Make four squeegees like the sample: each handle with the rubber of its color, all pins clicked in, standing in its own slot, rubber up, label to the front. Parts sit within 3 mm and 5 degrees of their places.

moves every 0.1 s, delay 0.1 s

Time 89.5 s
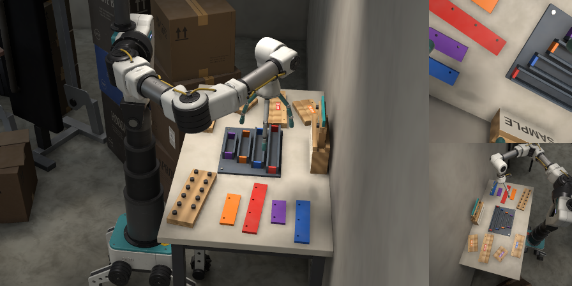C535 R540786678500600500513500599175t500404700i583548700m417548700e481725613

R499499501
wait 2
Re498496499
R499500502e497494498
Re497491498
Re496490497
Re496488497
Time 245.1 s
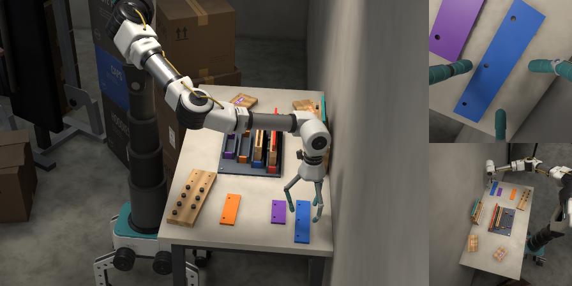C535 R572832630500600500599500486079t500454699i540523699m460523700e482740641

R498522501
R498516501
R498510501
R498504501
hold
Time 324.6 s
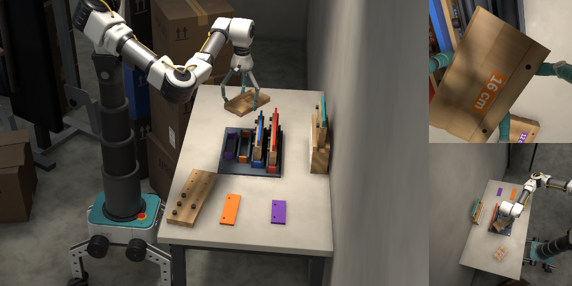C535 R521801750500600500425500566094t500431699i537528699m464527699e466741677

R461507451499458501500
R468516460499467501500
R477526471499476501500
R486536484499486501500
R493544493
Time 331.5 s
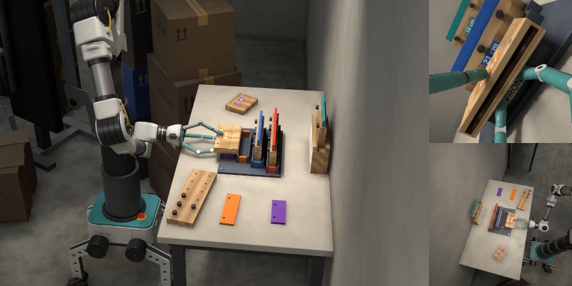C535 R502832733599505489495600501033t500477700i519512700m481512700e414778670

Rt500511496i486491494m514491494
Rt500517493i478486490m522486490
R499497501500500502500t500517494
R500494501501500505500t500519494i485487493m515486493
R502488500501501512500i490488496m510488496
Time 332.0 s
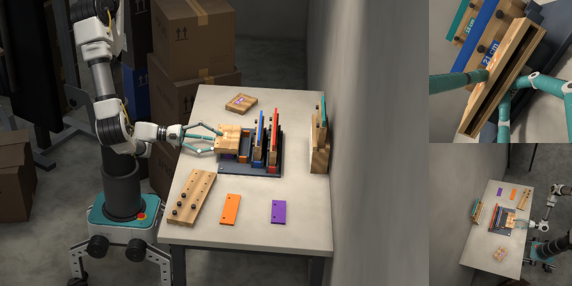C535 R502832733599505489495600501018t500477698i506510696m494510696e414777670

R505480500502501522500
R509473499503501531500e503468467
R514466499505500539500e511461466
R517464500505499542500e517462471
R518465501505499543500i491487495m509487495e524465479
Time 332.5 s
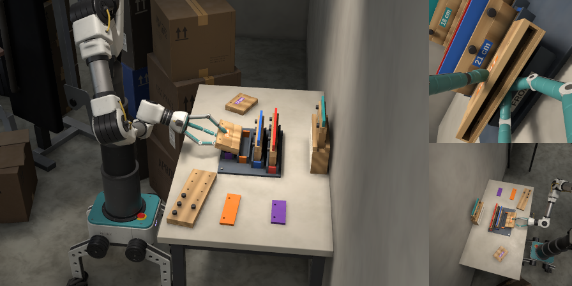C535 R506826731590542488458591505017t500478698i505510696m495510696e417766659

R518469502505499542500e534468487
R520473502505499540500e544467494
R522476502505499539500
R524479501505500540500
R526480501505501541500
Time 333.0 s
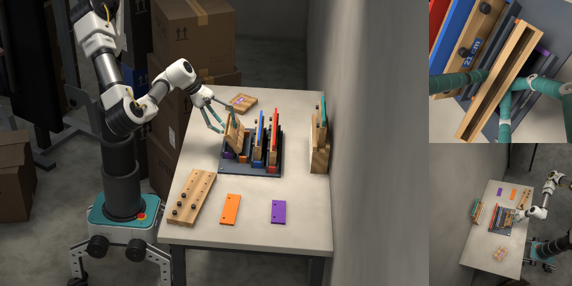C535 R513818731553585493416553511017t500478698i504510696m495510696e435753657

R523481501506505540500
R515481503507511535500
R503483504507521527500
R491485504506532517500
R484488503504540510500
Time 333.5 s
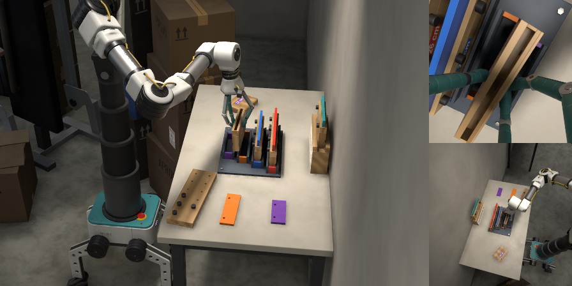C535 R517813731506600499404506528017t500478698i504510696m495510696e452745664

R483491503502546504500
R485493503501549502500
R489495502500550501500
R493496502500550500500
R495497502500551500500
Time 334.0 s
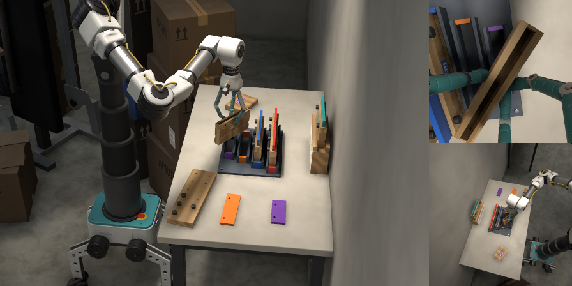C535 R511810732500600500441500581017t500478698i504510696m495510696e450749665

R496497502500551500500
R496498501500551500500e496507501
R497498501500550500500e497504500
R497498501500550500500e499500499
R499498501500550500500e500495497
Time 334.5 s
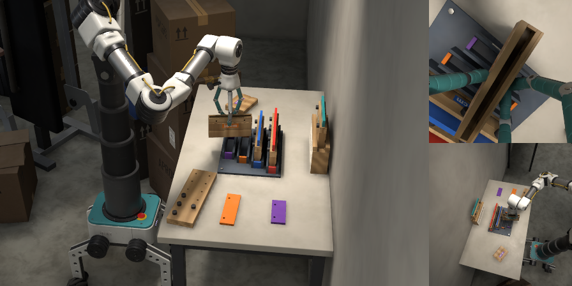C535 R510810732500600500508500600017t500478698i504510696m495510696e449752666

R500498501500550500500
R502498501500550500500
R504498501500550501500e502498500
R508498501500550500500e505495500
R512497501500550500500t500519495e506497503
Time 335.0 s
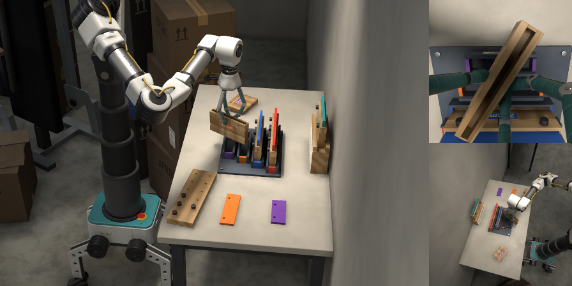C535 R511809732500600500571500570017t500478698i504510696m495510696e450751666

R515499501499549500500e506502507
R519499501498547500500e512496508
R525501500497543500500e516494511
R530502500495536500500e520495516
R529503501495528500500e520497519
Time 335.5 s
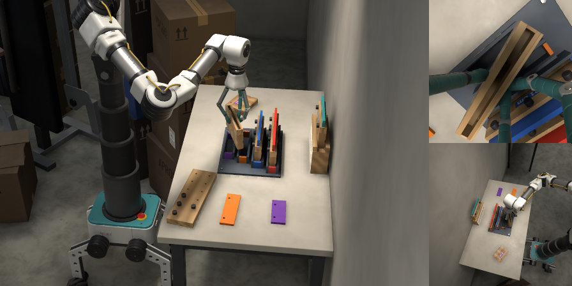C535 R519810731499600498599501512017t500478699i504510696m496510696e455750671

R524502501495520500500e518495516
R516501501496512500500e513493510
R509500500
R503499500
R500498501500501499500
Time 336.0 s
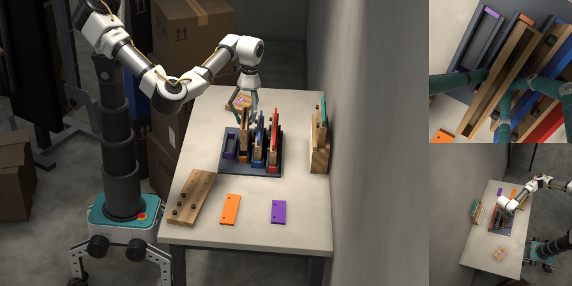C535 R527811731497600493599502489017t500478699i504510696m496510696e461749675

hold
hold
R500501505497501502500
R502504507494501504500e514494513
R502506508e515491512
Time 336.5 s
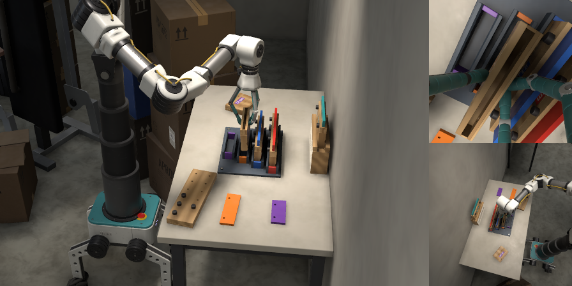C535 R527812731497600492599502488017t500478699i504510696m496510696e462748677

R501507505e509490504
R499509502
R498510501
R499510503
R499509505
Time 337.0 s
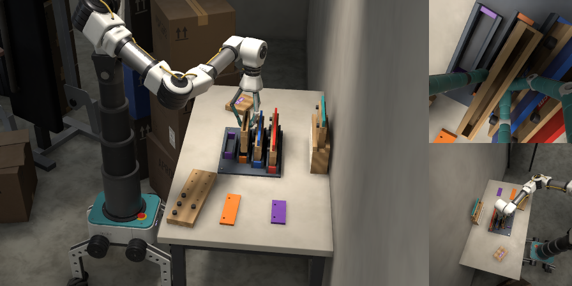C535 R528816732494599488599504487017t500478699i504510696m496510696e464747679

R499508504501500500500
R499508501503500500500
R499511498505500500500
R499513498505500499500
R499514497504500499500
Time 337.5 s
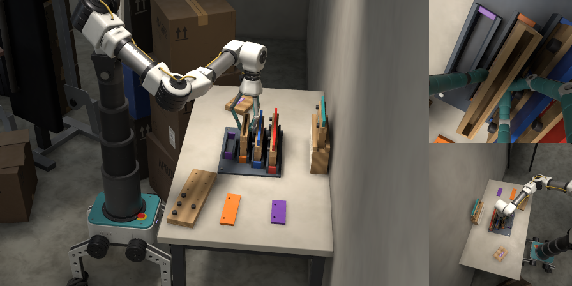C535 R528819732494599491599505487016t500477699i504510696m495510696e463748678

R499511497503500499500
R499507498
hold
hold
R499499501
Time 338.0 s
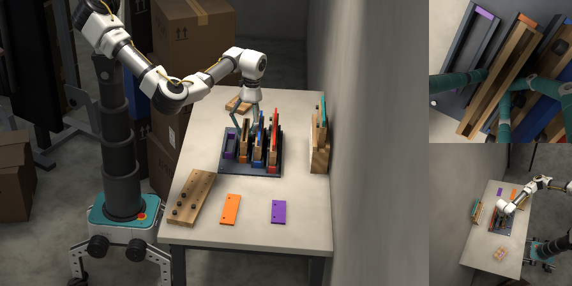C535 R528824731495600495599505488016t500477699i504510696m495510696e461750677

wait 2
Rt500510497i496494497m505494497
R499498501t500500501i500500501m500500501
Rt500499500i501500500m499500500
R499496501t500498500i501500500m498500500
R498494501t500498499i502500499m498500499
R497490501t500498500i502501500m498501500
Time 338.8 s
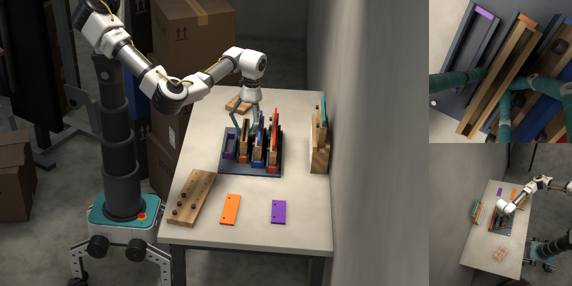C535 R528824731495600495599504488021t500474699i506511697m494511697e461750677

R493483501501500500500t500492500i515505502m486505502
R488477499t500487500i521507502m479507502
R483473491t500483500i524509502m476508502
R480474480501500499500t500483500i521508501m479508501
R480479463502501499500t500490500e473485462
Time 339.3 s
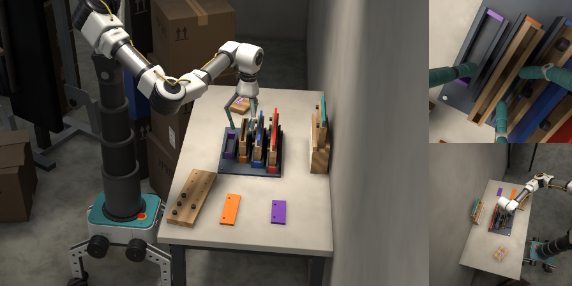C535 R523815729496600496599504488068t500455699i533521699m467520699e458747671

R482486448503501498500t500497500
R486492435503501498500t500503500
R489496427503501498500
R491498424502502498500m499500500
R492499423i501500500
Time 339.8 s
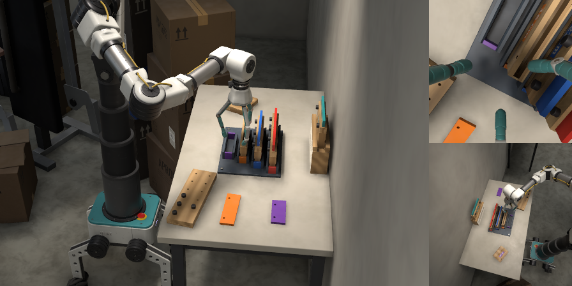C535 R518812706498600500599502486079t500454699i539523699m461523699e445742657

R493499423
R493501423499501499500
R493505425e468481479
R493512427499502499500
R493522430
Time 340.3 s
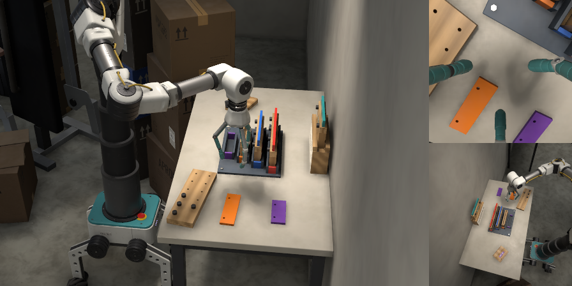C535 R515814675500600500599500485079t500454699i540523699m460523699e430735645

R494530434
R494534442
R495533451
R495526464499501500500
R497517476
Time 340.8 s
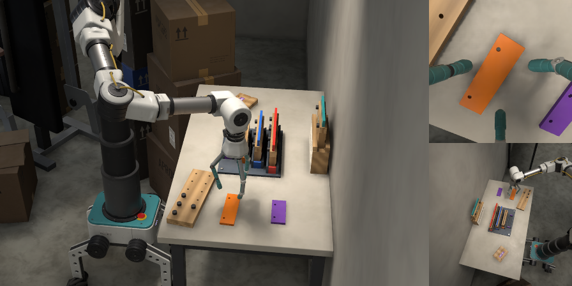C535 R513827648500600500599500483079t500454699i540523699m460523699e423734643

R498509488
hold
hold
hold
hold
R499503501500500499500
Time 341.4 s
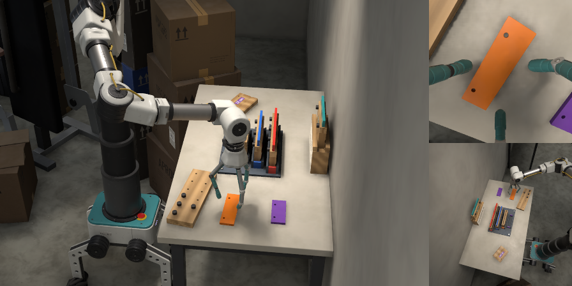C535 R513830645500600500598500483079t500454699i540523699m460523699e423735643

R499508502
R499516501500501499500
R500522502
R500524502
R499522502
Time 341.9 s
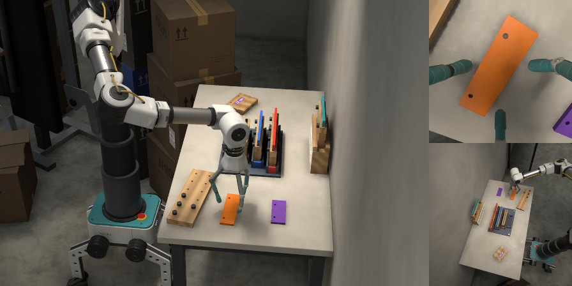C535 R513836645500600500598500482079t500454699i540523699m460523699e423737644

R499516501
R499510501
hold
hold
hold
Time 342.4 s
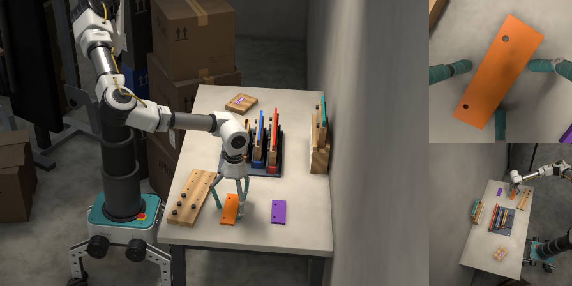C535 R513842645501600500598499482079t500454699i540523699m460523699e424740645

hold
Rt500505500i495497500m505497500
Rt500511500i490495500m510495500
Rt500512500i490494500m510494500
Rt500512500i490494500m510494500
Rt500499500i490494500m499500500
Rt500505499i494496499m506496499
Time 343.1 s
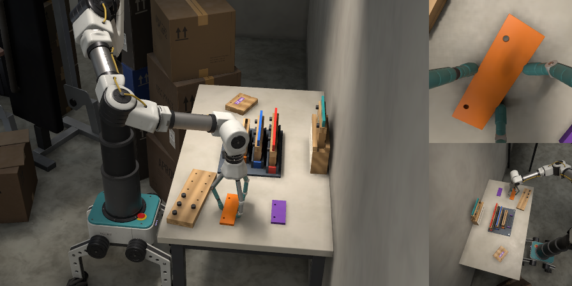C535 R513841645500600500598499482062t500462700i532519700m468519700e424740645

Rt500511497i489492497m512492497
Rt500517496i485490495m518489495
R499498501i484489495m514490496
R499495501t500517497i484487496m512489497
R499489501t500516497i488487496m509488497
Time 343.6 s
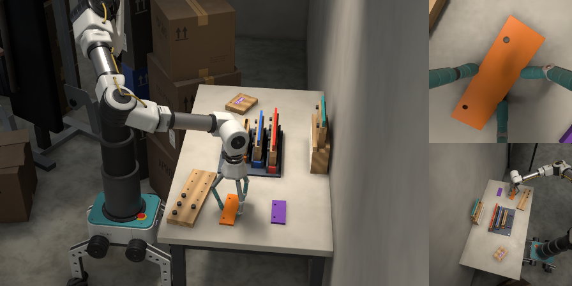C535 R513842645501600500598499482054t500463699i526519698m475518698e424740645

R499481501
R499474502i490486496
R499469502
R499469502i491485497
R499473501e499488495
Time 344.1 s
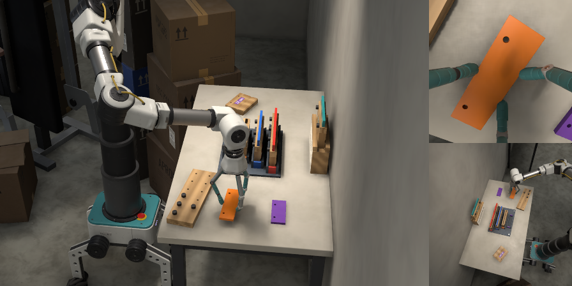C535 R513834645501600500598499482053t500463699i525518698m475517698e422736643

R499481501
R499489501m508487497
hold
hold
hold
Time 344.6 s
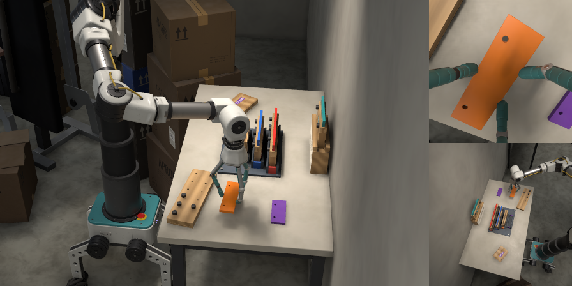C535 R513828645501600500598499482053t500462699i526517699m475517698e422734642

R499495505500496500500i491485497m507488498
R500490510500490500500
R500482518500480500500
R501475526500470500500
R502468535500461500500
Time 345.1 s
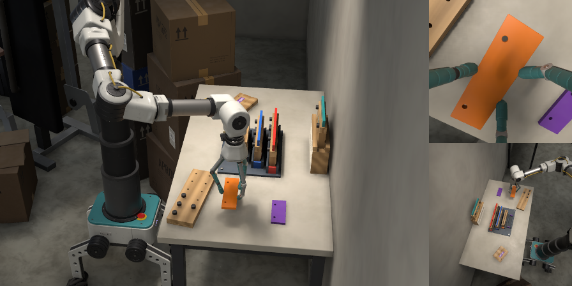C535 R513825648501600500600499495053t500462699i526517699m475516699e422733642

R503464540500455501500i492485496m506488497
R502463543500451501500
R503465544500449501500
R502471544500449501500
R502477544500449500500i493485497m505488498e514495504
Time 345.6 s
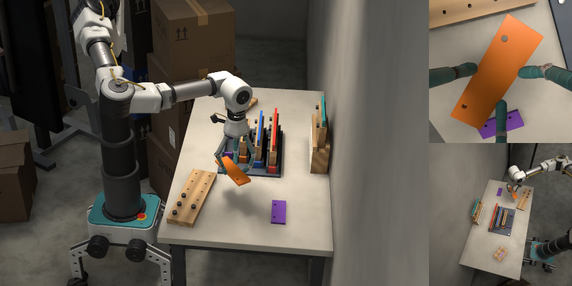C535 R515811664500600500582500557053t500461699i526516699m475516698e425730642

R502483545500449500500
R503487545500448500500
R503490545500448500500
R503492544500449500500i493486497m504488498
R503493544500449500500
